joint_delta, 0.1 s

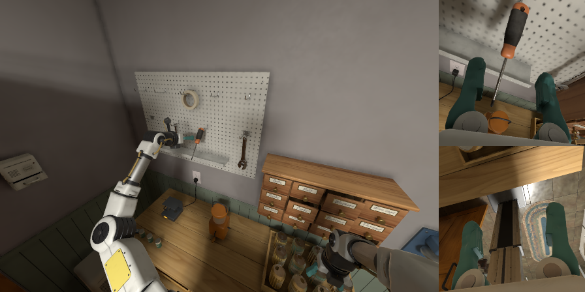R joints 2 10 2 126 -1 44 0, 385 -178 405, 0 0 -100, 0 -100 0, 72. L joints 80 82 127 74 92 -59 8, 563 482 722, 94 -1 -35, 6 -98 20, 57. Torso joints 972. Camera 25 41 1024, 81 38 -46, 43 -91 0

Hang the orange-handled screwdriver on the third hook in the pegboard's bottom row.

R500501500499500500501500 L519500512515512486500500
